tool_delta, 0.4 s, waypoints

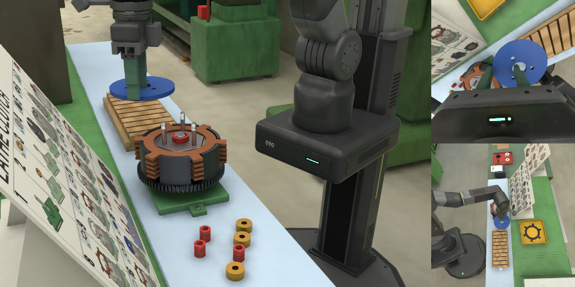R -137 272 795, 0 100 -1, 8 1 100, 46. Base. Camera 429, 0 43 90, 100 0 0

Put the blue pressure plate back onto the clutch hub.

R421394486500500499490 B500500500
